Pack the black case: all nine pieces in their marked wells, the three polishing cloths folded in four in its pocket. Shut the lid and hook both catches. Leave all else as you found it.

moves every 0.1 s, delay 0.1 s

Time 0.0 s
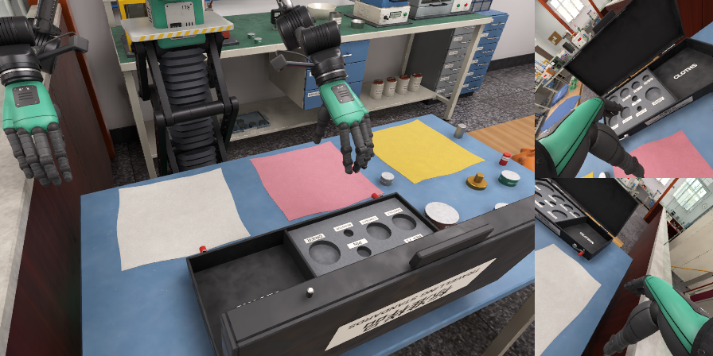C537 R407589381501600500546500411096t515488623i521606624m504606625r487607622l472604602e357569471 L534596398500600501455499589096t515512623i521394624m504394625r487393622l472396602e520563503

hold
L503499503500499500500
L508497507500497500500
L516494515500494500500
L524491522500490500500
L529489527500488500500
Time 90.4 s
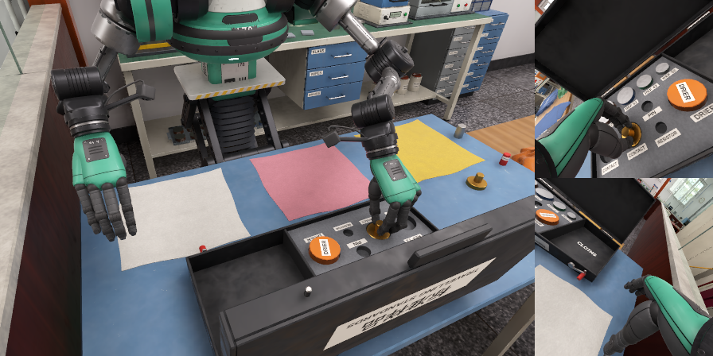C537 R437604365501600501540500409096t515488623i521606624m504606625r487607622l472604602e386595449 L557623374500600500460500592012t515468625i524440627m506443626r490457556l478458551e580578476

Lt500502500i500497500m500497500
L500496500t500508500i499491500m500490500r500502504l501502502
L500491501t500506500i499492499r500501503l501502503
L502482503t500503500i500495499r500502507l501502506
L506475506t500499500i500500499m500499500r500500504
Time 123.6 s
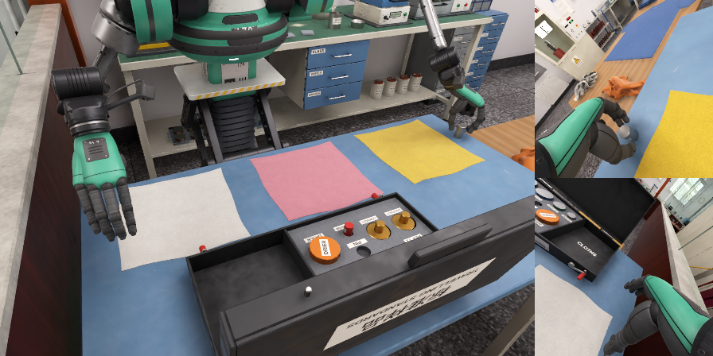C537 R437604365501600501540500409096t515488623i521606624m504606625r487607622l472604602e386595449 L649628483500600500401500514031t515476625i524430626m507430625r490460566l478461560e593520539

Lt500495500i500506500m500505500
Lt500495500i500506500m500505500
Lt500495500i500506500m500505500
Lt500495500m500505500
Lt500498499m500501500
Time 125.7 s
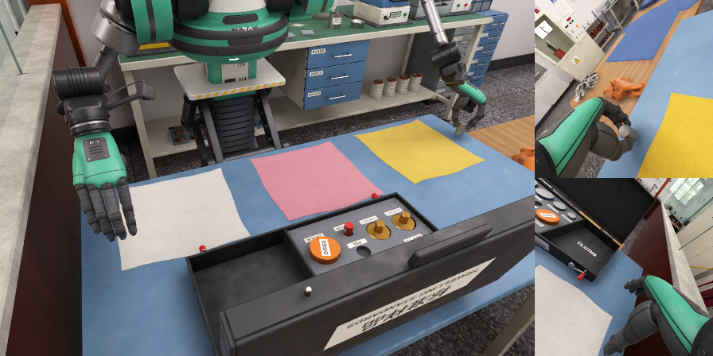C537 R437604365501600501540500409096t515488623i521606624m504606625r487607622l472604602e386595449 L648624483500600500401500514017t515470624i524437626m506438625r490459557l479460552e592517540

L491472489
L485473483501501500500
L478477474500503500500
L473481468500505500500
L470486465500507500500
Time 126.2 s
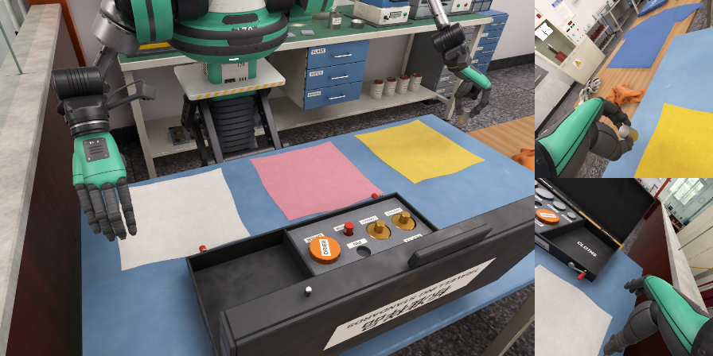C537 R437604365501600501540500409096t515488623i521606624m504606625r487607622l472604602e386595449 L641610474500600500401500517017t514470624i524438626m506438625r490458556l478459551e589511541

L469489464500509501500
L469492463500509501500
L469493463500510500500
L469495464500511500500
L469495464499511500500
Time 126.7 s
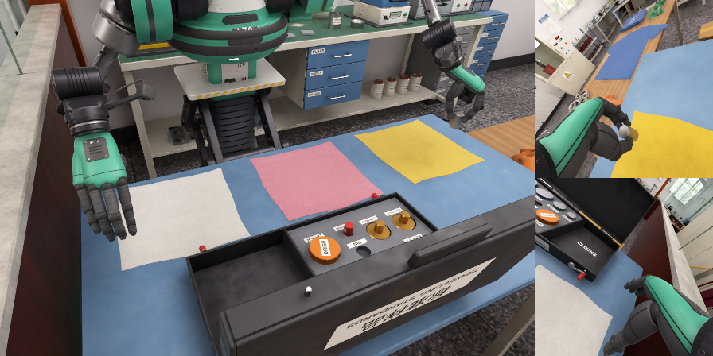C537 R437604365501600501540500409096t515488623i521606624m504606625r487607622l472604602e386595449 L626606457500600501405500531017t514470624i524438626m506438625r490458556l478459551e592516539

L468496463499512500500
L468496463499512500500
L469497463500513500500
L469497463500513500500
L469498463500513500500
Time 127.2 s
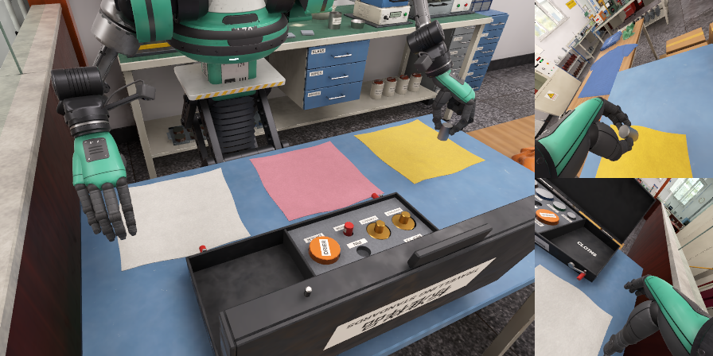C537 R437604365501600501540500409096t515488623i521606624m504606625r487607622l472604602e386595449 L610604438500600501414500551017t514470624i524438626m506438625r490458556l478459551e598532533

L469498463499513500500
L469498463499513500500
L469498463500513500500
L468499463500513500500
L468500462499512500500
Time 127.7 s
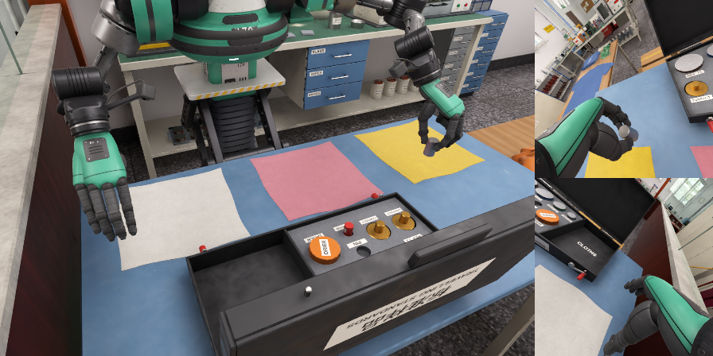C537 R437604365501600501540500409096t515488623i521606624m504606625r487607622l472604602e386595449 L594604419500600501428499569017t514470624i524438626m506438625r490458556l478459551e599556519

L468500463499512500500
L469500463500512500500
L469500463500511500500e489516461
L469500463500510500500
L469500463499510500500
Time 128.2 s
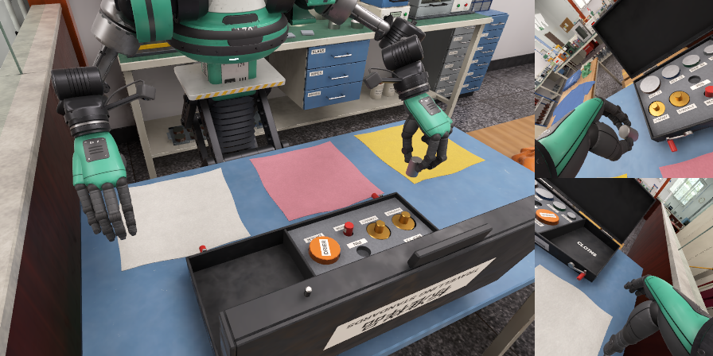C537 R437604365501600501540500409096t515488623i521606624m504606625r487607622l472604602e386595449 L577604400500600501445499583017t514470624i524438626m506438625r490458556l478459551e594570499

L469502463499509500500
L469502463499508500500
L469502463499507500500
L470503463
L470505464500502500500
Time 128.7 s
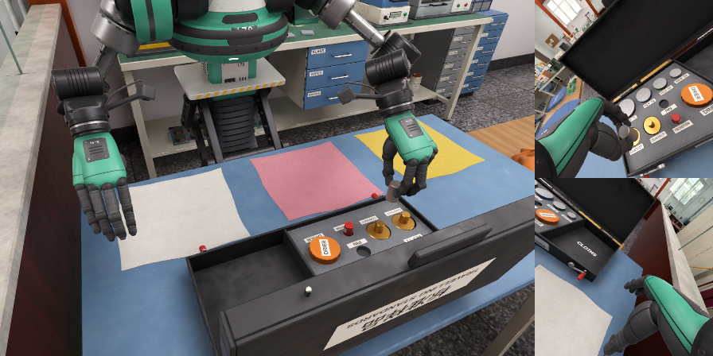C537 R437604365501600501540500409096t515488623i521606624m504606625r487607622l472604602e386595449 L561605380500600501458499591017t514470624i524438626m506438625r490458556l478459551e584575479

L473507466
L477509469
L483512475
L488515482e487500486
L494516489e493501494
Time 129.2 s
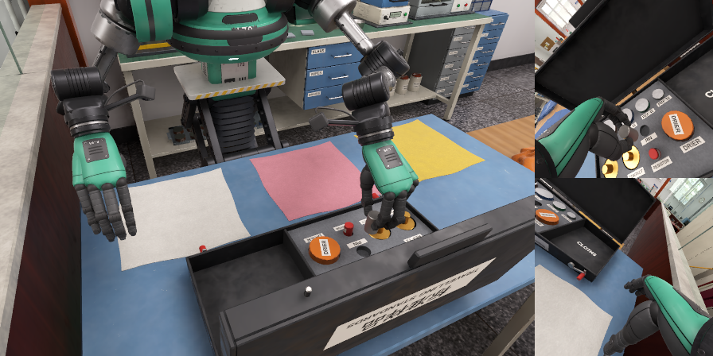C537 R437604365501600501540500409096t515488623i521606624m504606625r487607622l472604602e386595449 L548610363500600501460499592017t514470624i524438626m506438625r490458556l478459551e572576463

L498515495
L500512499
L500507500
hold
L500500500
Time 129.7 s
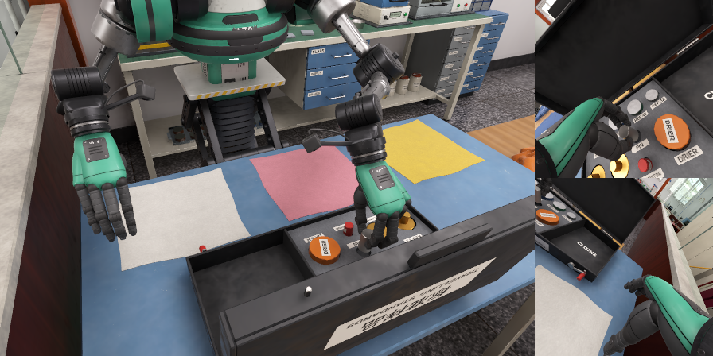C537 R437604365501600501540500409096t515488623i521606624m504606625r487607622l472604602e386595449 L547617360500600501460499592017t514470624i524438626m506438625r490458556l478459551e569577461

hold
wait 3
L500500501
L500501501
L500502500
L500503500
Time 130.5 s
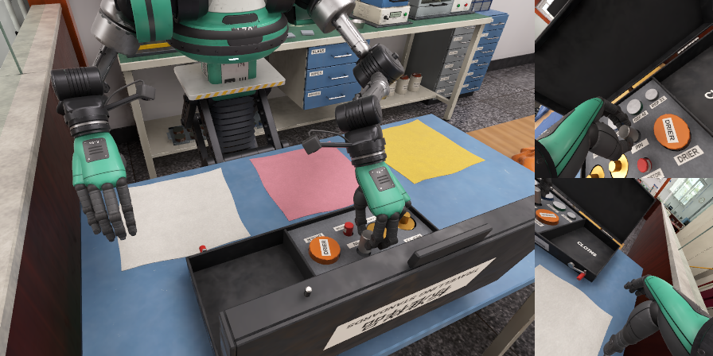C537 R437604365501600501540500409096t515488623i521606624m504606625r487607622l472604602e386595449 L547618360500600501460500592017t514470624i524438626m506438625r490458556l478459551e569577461

L500503500
L500503501
L500504500
L500504500
L500504500
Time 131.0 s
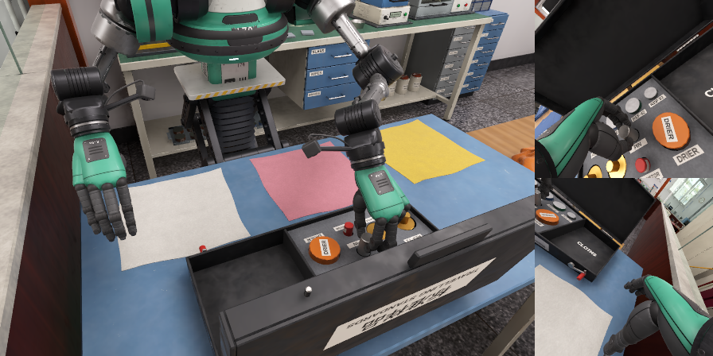C537 R437604365501600501540500409096t515488623i521606624m504606625r487607622l472604602e386595449 L547620360500600501460499592017t514470624i524438626m506438625r490458556l478459551e569578462

L500504501
L500504501
L500502500t502484495i498512496r499499500
hold
hold
